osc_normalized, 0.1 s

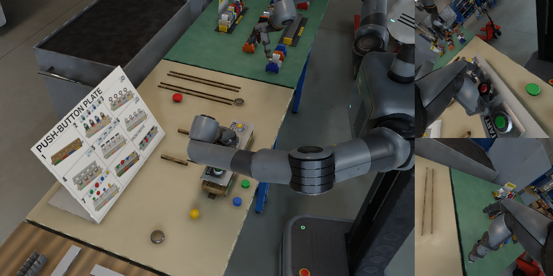R 442 -430 153, 0 0 -100, 58 -82 0, 96, tips 17 -13 122, 29 106 123, 6 107 125, -18 107 121. L 524 97 67, -1 0 -100, 34 94 0, 20, tips 18 -21 108, 26 -70 109, 6 -45 63, -14 -42 57. Base. Camera 455 949 991, 10 -70 -71, -99 -14 0

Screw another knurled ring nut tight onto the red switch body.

[0.000, 0.000, 0.000, 0.000, 0.000, 0.000, -1.00, 0.000, 0.000, 0.000, 0.000, 0.000, 0.000, 0.000, 0.000, 0.000, 0.000, 0.000, 0.000, -0.002, -0.006, 0.006, -0.004, 0.013, -0.348, 0.90, 0.000, 0.000, 0.000, 0.000, 0.000, 0.000, 0.000, 0.000, 0.000, 0.000, 0.000, 0.000, 0.000, 0.000, 0.000]
